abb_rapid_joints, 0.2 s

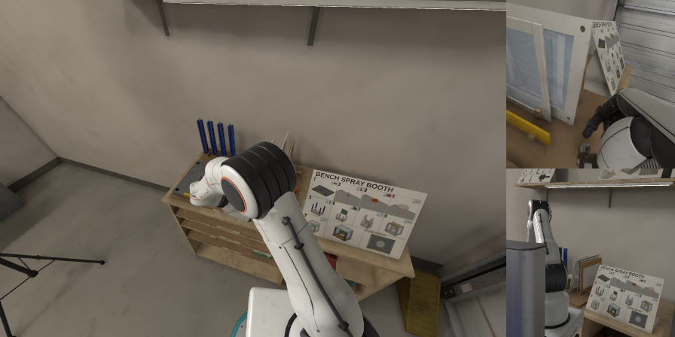R joints -46 36 106 -66 79 157, 533 227 74, 41 -6 -91, -12 -99 1, 12, tips 21 42 177, 30 88 178, 1 62 106, -14 57 94, -30 56 85. Torso joints 551. Base. Camera 23 165 821, 72 6 -70, 8 -100 0
MoveAbsJ [-46.0,36.3,106.0,-65.9,79.0,157.3], vmax, fine, tool0;
g_MoveTo 11.5;
Set_thumb [21.0,42.5,176.9];
Set_index [30.1,88.4,177.7];
Set_middle [1.5,62.1,106.1];
Set_ring [-14.4,57.0,94.4];
Set_little [-30.0,55.7,85.0];
Set_torso [550.6];
Set_base [0.0,0.0,0.0];

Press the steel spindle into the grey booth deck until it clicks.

MoveAbsJ [-46.1,36.6,106.1,-65.9,78.4,158.0], vmax, fine, tool0;
g_MoveTo 12.4;
Set_thumb [20.9,42.1,176.7];
Set_index [28.3,90.4,178.1];
Set_middle [0.3,62.2,105.9];
Set_ring [-14.3,56.8,94.1];
Set_little [-30.1,55.6,84.8];
